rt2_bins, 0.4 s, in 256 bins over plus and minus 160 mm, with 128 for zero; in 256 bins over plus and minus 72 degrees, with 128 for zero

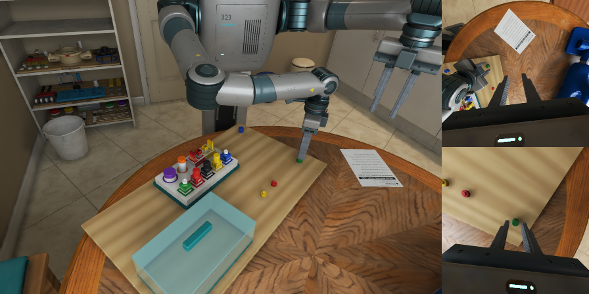R 478 164 817, 0 0 -100, -86 50 0, 35. L 615 272 1055, 0 0 -100, 77 64 0, 36. Camera 1129 -252 1382, -78 15 -61, 17 99 3

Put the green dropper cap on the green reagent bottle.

0 128 127 109 128 128 128 185 128 128 128 128 128 128 183
